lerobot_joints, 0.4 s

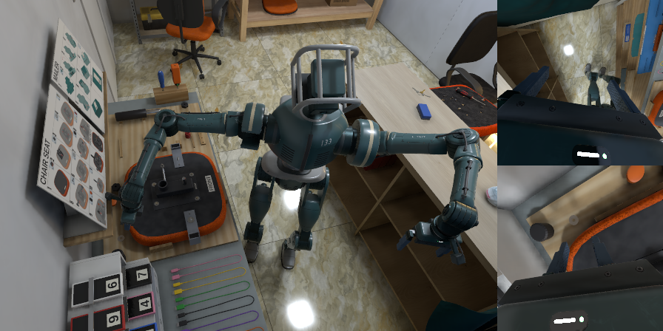R joints 86 85 -99 81 75 -74 80, 400 -631 134, 5 -27 -96, -98 -19 0, 44. L joints -29 130 36 89 124 -91 21, 449 366 385, 0 0 -100, 0 -100 0, 110. Torso joints 450. Base. Camera 939 -158 1277, -62 -4 -78, -15 99 7
{"right_j1.pos": 86.4, "right_j2.pos": 84.7, "right_j3.pos": -99.1, "right_j4.pos": 81.1, "right_j5.pos": 75.4, "right_j6.pos": -73.9, "right_j7.pos": 79.7, "right_grip.pos": 40, "left_j1.pos": -28.8, "left_j2.pos": 129.6, "left_j3.pos": 36.0, "left_j4.pos": 89.3, "left_j5.pos": 123.9, "left_j6.pos": -90.8, "left_j7.pos": 21.4, "left_grip.pos": 100, "t1.pos": 449.6, "forward.pos": 0.0, "left.pos": 0.0, "turn_left.pos": 0.0}

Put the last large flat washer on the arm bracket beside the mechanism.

{"right_j1.pos": 80.8, "right_j2.pos": 84.2, "right_j3.pos": -101.3, "right_j4.pos": 76.8, "right_j5.pos": 73.2, "right_j6.pos": -57.5, "right_j7.pos": 62.7, "right_grip.pos": 40, "left_j1.pos": -28.8, "left_j2.pos": 129.6, "left_j3.pos": 36.0, "left_j4.pos": 89.3, "left_j5.pos": 123.9, "left_j6.pos": -90.8, "left_j7.pos": 21.4, "left_grip.pos": 100, "t1.pos": 449.5, "forward.pos": -0.2, "left.pos": -0.1, "turn_left.pos": 0.0}
